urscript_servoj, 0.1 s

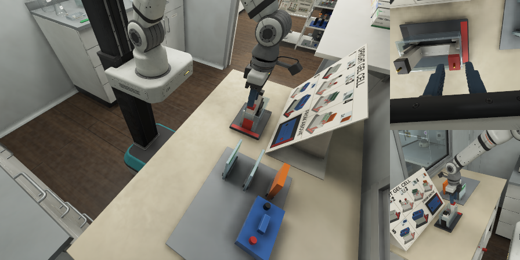R joints 5 23 112 0 44 -5, 543 -47 144, 2 -1 -100, -1 -100 1, 33. Torso joints 535. Base. Camera 619 -564 550, -33 56 -76, 86 51 0
servoj([0.0958, 0.3955, 1.9499, -0.0044, 0.7735, -0.0836])
rq_move(179)
set_torso([0.535])
set_base([0.000, 0.000, 0.0000])

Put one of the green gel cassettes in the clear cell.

servoj([0.1289, 0.3584, 1.8976, -0.0062, 0.8700, -0.2181])
rq_move(200)
set_base([0.000, 0.000, -0.0001])
